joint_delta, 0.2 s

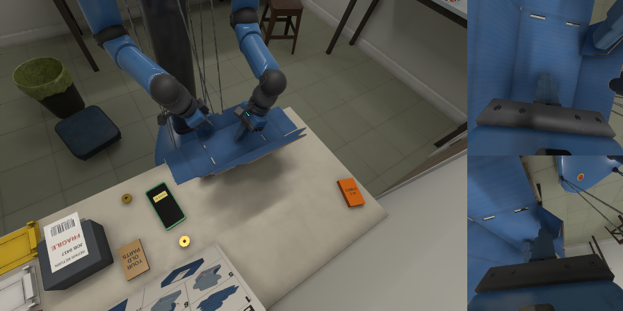R joints -10 -14 115 27 -93 -72, 353 -67 850, 5 47 -88, -100 8 -1, 0. L joints -17 1 96 23 -89 107, 426 16 819, 0 -41 -91, -100 2 -1, 0. Torso joints 720. Base. Camera 773 -260 1453, -40 30 -87, 51 86 6

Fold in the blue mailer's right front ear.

R512509498497493512500 L500501482500508496501 B500500500
